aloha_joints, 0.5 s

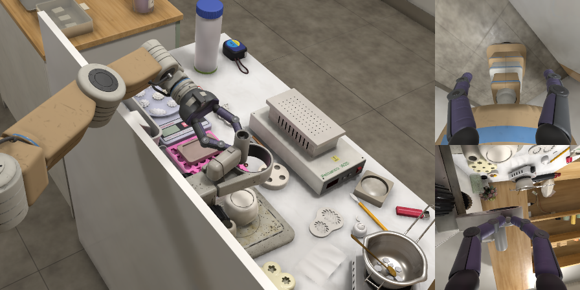R joints 87 5 115 24 37 96 -116, 414 -589 211, -57 -78 -27, 76 -62 17, 7, tips 0 -11 145, 0 13 147. L joints 129 -12 -93 92 -77 36 -72, 283 -22 261, 0 0 -100, 0 -100 0, 126, tips 0 75 146, 0 -74 147. Torso joints 445. Camera -404 -643 1010, 71 7 -70, 17 -98 7
[2.259, -0.213, -1.619, 1.607, -1.339, 0.625, -1.263, 1.00, 0.000, 0.075, 0.146, 0.000, -0.074, 0.147, 1.516, 0.089, 2.006, 0.415, 0.642, 1.669, -2.029, 0.06, 0.000, -0.011, 0.145, 0.000, 0.013, 0.147, 0.445]

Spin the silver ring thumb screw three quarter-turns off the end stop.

[2.259, -0.213, -1.619, 1.606, -1.339, 0.626, -1.264, 1.00, 0.000, 0.075, 0.146, 0.000, -0.074, 0.147, 1.517, 0.107, 2.025, 0.389, 0.659, 1.685, -2.115, 0.00, 0.000, -0.005, 0.142, 0.000, 0.002, 0.142, 0.445]
